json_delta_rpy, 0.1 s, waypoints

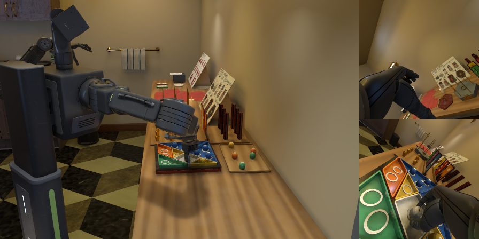R 394 -301 39, 4 3 -100, 84 54 5, 16, tips 12 19 104, 12 59 105, 6 38 53, -8 36 47, -18 35 42. L 397 430 397, 61 -22 -76, -72 26 -64, 81, tips 13 10 103, 18 -89 104, 3 -90 105, -11 -90 102, -24 -88 86. Base. Camera -541 -1108 606, 70 64 -31, 67 -74 0

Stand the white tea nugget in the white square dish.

{"right": {"position": {"x": -0.2, "y": 0.2, "z": 0.5}, "rotation": {"roll": 0.0, "pitch": 0.1, "yaw": -0.3}, "grip": 0.22, "thumb": {"thumb_x": 0.1, "thumb_y": -0.7, "thumb_z": 0.0}, "index": {"index_x": 0.0, "index_y": 0.5, "index_z": 0.0}, "middle": {"middle_x": 0.0, "middle_y": -0.5, "middle_z": 4.0}, "ring": {"ring_x": 0.0, "ring_y": -1.5, "ring_z": 3.5}, "little": {"little_x": 0.0, "little_y": -1.5, "little_z": 2.5}}, "left": {"position": {"x": 0.3, "y": 0.5, "z": -0.3}, "rotation": {"roll": 0.2, "pitch": 0.2, "yaw": 0.0}}, "base": {"forward": 0.0, "left": -0.1, "turn_left": 0.0}}
